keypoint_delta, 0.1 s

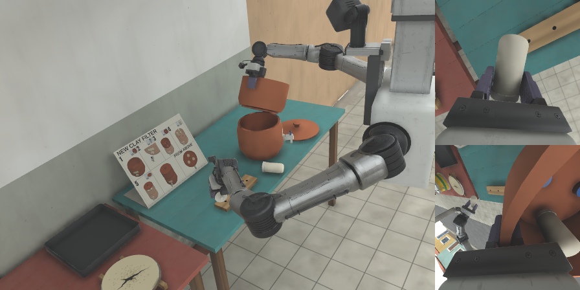R 72 701 1678, -32 85 -42, 51 53 68, 11. L -123 923 1182, -28 88 38, 94 17 29, 50. Base. Camera 1086, -7 51 86, 99 14 0

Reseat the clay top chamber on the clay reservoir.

R489498490517519520507503506 L499501502493498498507501503 B500500500
